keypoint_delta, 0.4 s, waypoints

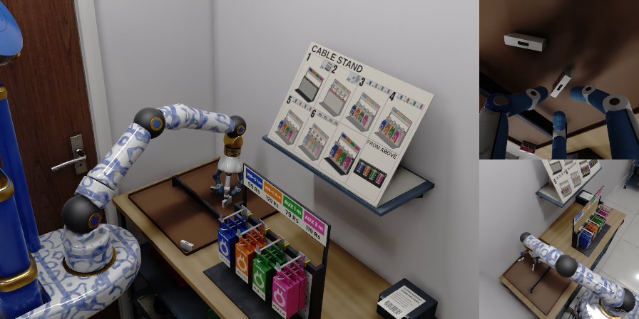R -38 1229 1701, -11 98 -16, 82 0 -58, 34, tips 0 -25 146, 21 13 146, -22 13 147. Base. Camera 1290, 0 54 84, 100 0 0

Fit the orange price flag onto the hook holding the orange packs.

R503535502497500504505500498t500500500i500500500m500500500
